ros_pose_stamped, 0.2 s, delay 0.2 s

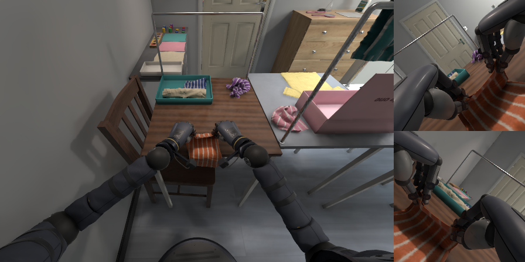R 558 -117 845, 57 24 -79, 73 31 62, 0, tips 15 38 126, 23 51 126, 4 52 127, -13 47 122, -27 49 109. L 562 -17 844, 54 -31 -79, -68 39 -62, 0, tips 16 -38 125, 23 -50 126, 4 -49 126, -13 -46 121, -28 -49 109. Base. Head -4 48. Camera 129 -6 1347, 67 -5 -74, -7 -100 0
right_pose: {position: {x: 0.5581, y: -0.1167, z: 0.8451}, orientation: {x: 0.522, y: 0.788, z: 0.271, w: 0.180}}
right_gripper: {position: 0.0000}
right_thumb: {thumb_x: 0.0154, thumb_y: 0.0381, thumb_z: 0.1258}
right_index: {index_x: 0.0226, index_y: 0.0511, index_z: 0.1259}
right_middle: {middle_x: 0.0043, middle_y: 0.0517, middle_z: 0.1265}
right_ring: {ring_x: -0.0128, ring_y: 0.0467, ring_z: 0.1220}
right_little: {little_x: -0.0273, little_y: 0.0492, little_z: 0.1094}
left_pose: {position: {x: 0.5618, y: -0.0173, z: 0.8444}, orientation: {x: -0.474, y: 0.817, z: -0.283, w: 0.164}}
left_gripper: {position: 0.0000}
left_thumb: {thumb_x: 0.0155, thumb_y: -0.0381, thumb_z: 0.1253}
left_index: {index_x: 0.0227, index_y: -0.0501, index_z: 0.1256}
left_middle: {middle_x: 0.0043, middle_y: -0.0486, middle_z: 0.1256}
left_ring: {ring_x: -0.0128, ring_y: -0.0465, ring_z: 0.1212}
left_little: {little_x: -0.0278, little_y: -0.0489, little_z: 0.1094}
base: {forward: 0.0000, left: 0.0000, turn_left: 0.000}
head: {pan: -0.071, tilt: 0.838}

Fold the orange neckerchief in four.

right_pose: {position: {x: 0.5939, y: -0.1198, z: 0.8455}, orientation: {x: 0.526, y: 0.801, z: 0.240, w: 0.155}}
right_thumb: {thumb_x: 0.0167, thumb_y: 0.0571, thumb_z: 0.1191}
right_index: {index_x: 0.0203, index_y: 0.0398, index_z: 0.1215}
right_middle: {middle_x: 0.0047, middle_y: 0.0462, middle_z: 0.1239}
right_little: {little_x: -0.0274, little_y: 0.0491, little_z: 0.1094}
left_pose: {position: {x: 0.5967, y: -0.0196, z: 0.8440}, orientation: {x: -0.479, y: 0.831, z: -0.247, w: 0.141}}
left_thumb: {thumb_x: 0.0170, thumb_y: -0.0564, thumb_z: 0.1187}
left_index: {index_x: 0.0206, index_y: -0.0404, index_z: 0.1218}
left_middle: {middle_x: 0.0043, middle_y: -0.0450, middle_z: 0.1235}
base: {forward: 0.0001, left: 0.0000, turn_left: 0.000}
